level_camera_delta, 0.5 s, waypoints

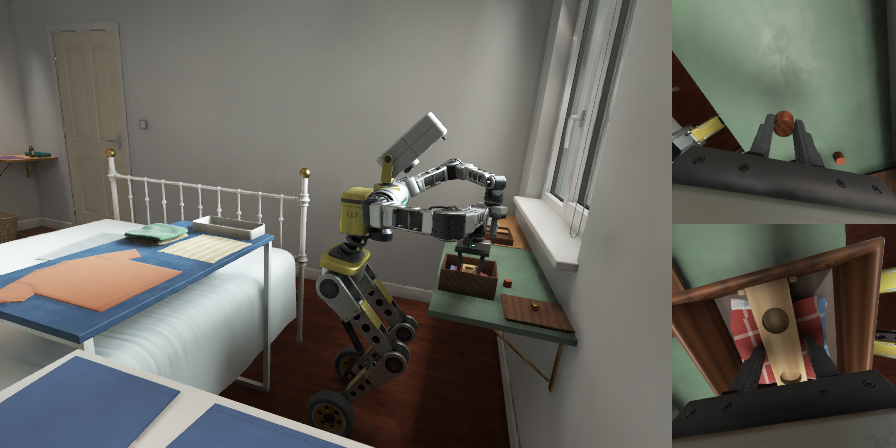R 494 475 1226, 0 100 0, -93 0 36, 56. L 646 395 1470, 0 100 0, 57 0 -82, 27. Base. Camera 1287, 1 26 97, 100 -6 0

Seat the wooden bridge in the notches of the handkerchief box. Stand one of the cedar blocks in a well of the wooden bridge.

R491430491500494500500 L500500500500500500491
